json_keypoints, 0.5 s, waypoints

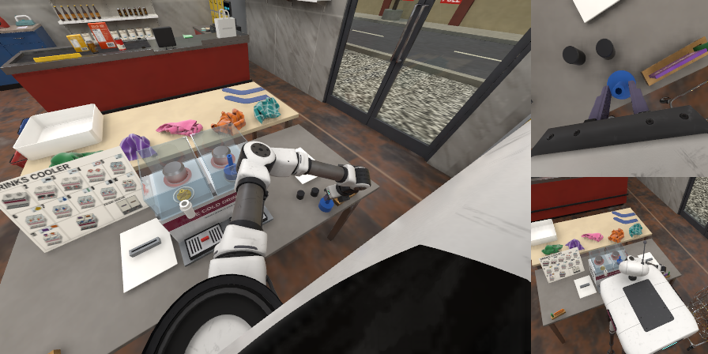R 491 -527 88, 34 -9 -94, -26 -96 0, 32. Base. Camera 238 -40 742, 58 -34 -74, -51 -86 0
{"arm": {"points": [450.8, -516.0, 200.7, 498.0, -502.1, 88.2, 484.4, -552.2, 88.3]}, "base": [0.0, 0.0, 0.000]}

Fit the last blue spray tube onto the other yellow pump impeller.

{"arm": {"points": [450.8, -515.8, 207.7, 493.7, -517.4, 95.2, 488.5, -536.7, 95.3]}, "base": [0.1, 0.0, 0.000]}
